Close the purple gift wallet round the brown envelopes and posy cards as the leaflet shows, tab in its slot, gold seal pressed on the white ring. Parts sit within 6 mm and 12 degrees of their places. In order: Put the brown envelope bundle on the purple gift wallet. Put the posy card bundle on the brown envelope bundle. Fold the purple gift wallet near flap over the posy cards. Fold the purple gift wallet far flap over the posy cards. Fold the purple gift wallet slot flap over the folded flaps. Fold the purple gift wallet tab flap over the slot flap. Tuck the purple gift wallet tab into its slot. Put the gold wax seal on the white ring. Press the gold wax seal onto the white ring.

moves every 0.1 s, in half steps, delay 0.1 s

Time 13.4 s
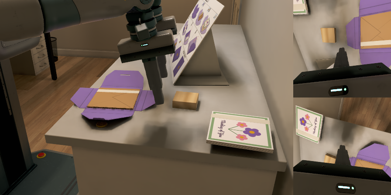C526 R507586415521598497403521512000e422522368 L513586462521598497403521513000e473467522

B537490458
B539489457
B535490461
B525493471
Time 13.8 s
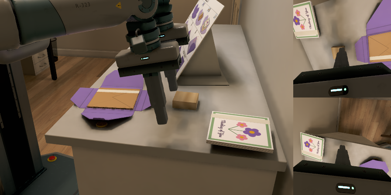C526 R508587391520598495405521523000e418523355 L519587436520598495405520523000e484467504

B512497485
hold
hold
hold
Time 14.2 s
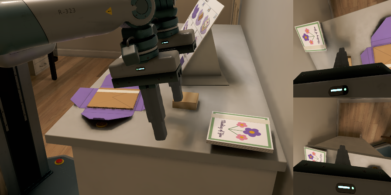C526 R506586379520598494406521528000e415522348 L519587424520598494406520528000e489466493

hold
hold
hold
hold
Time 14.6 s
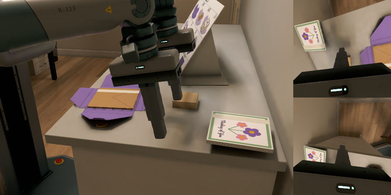C526 R506587379520598494406521528000e415522348 L520587424519598494406520528000e489467493

hold
hold
hold
R522496499 L523498500
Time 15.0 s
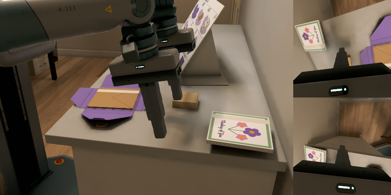C526 R506586379520598494406521528000e415522348 L519587424520598494406521528000e489466493

R549494496 L549494496
R585488494 L583490493
R609484492 L608486489e568572523
R627480488 L626482486e583596532
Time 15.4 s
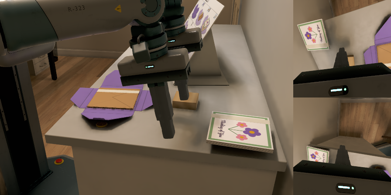C526 R512586378520598494406521528000e420522351 L526586423520598494406520528000e492470494

R635478486 L635480486e588616532
R635482486 L636486489e575624518
R625490487 L628494491e557624501
R598508490 L601510494e538612490
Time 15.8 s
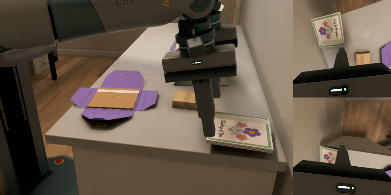C526 R533583376519598495406520528000e436521364 L547583420519598494406520529000e505485499

R570520492 L572524496e522590483
R538520494 L538522499e510558483
L517512498e503534488
hold
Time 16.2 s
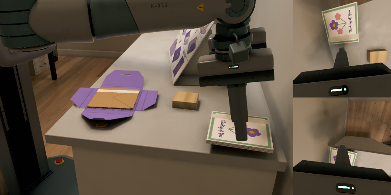C526 R547586374519598495406520528000e448523377 L561586419519598494406520528000e510499498

hold
hold
hold
hold
R499514506 L497512498
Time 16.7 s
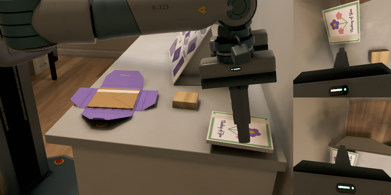C526 R548586374520598494406521528000e449523378 L562587419519598494406520528000e510501497

R501530510 L496526495
R500542512 L495538493
R501542510 L497538494
R499532509 L497532494
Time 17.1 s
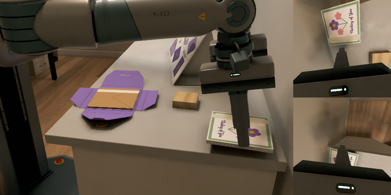C526 R548590375520598494406521528000e449525378 L561590418519598494406520528000e510503496

R498524511 L496522495
R498514511 L494514494
R500508512 L494508494
R501502510 L495502493
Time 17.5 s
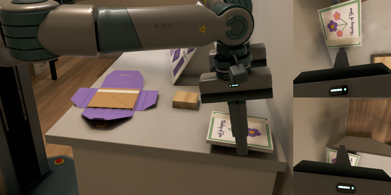C526 R549595376520598494406521528000e449528378 L561595417519598494406520528000e510506495

R501498510 L497500494
L496498495
hold
hold
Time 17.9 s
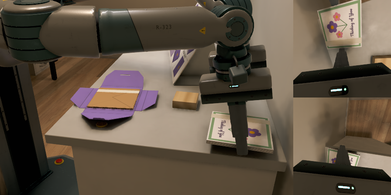C526 R549596377520598494406521528000e450529379 L561596416520598494406520528000e510507493

R497484510 L493486496
R490472510501502498500 L489472496497502501500
R472454509 L472454496497504501500
R448444509503504499500e463470453 L452442495497506501500
